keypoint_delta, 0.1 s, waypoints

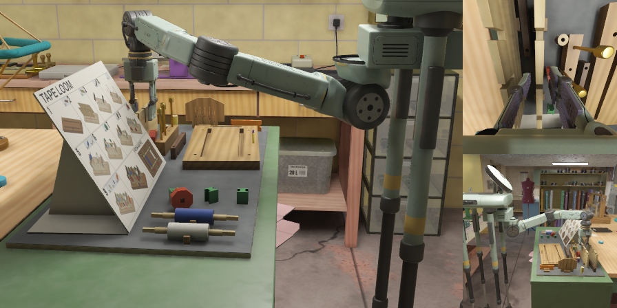R -248 345 1515, 0 100 0, 100 0 -10, 34. Base. Camera 1306, 0 29 96, 100 0 0

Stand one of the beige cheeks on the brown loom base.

R501500501532500495465500501 B500500500
